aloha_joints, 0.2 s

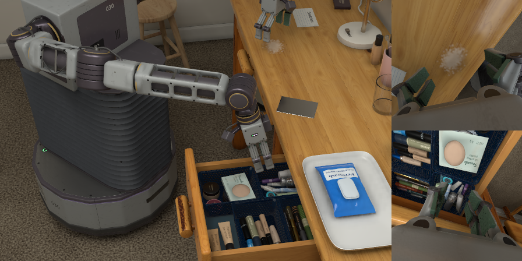R joints 105 10 -114 38 -63 73 159, 818 -116 134, 24 12 -96, -70 70 -9, 49. L joints 117 54 -99 92 -74 102 -142, 579 312 239, 0 0 -100, 0 -100 0, 112. Torso joints 22. Camera 1390 -1099 1232, -48 58 -66, 79 61 -3
[2.041, 0.950, -1.728, 1.598, -1.293, 1.786, -2.483, 1.00, 1.833, 0.172, -1.998, 0.670, -1.106, 1.271, 2.780, 0.44, 0.022]

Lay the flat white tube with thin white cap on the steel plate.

[2.040, 0.950, -1.728, 1.599, -1.294, 1.786, -2.483, 1.00, 1.795, 0.157, -1.989, 0.634, -1.098, 1.249, 2.777, 0.19, 0.022]
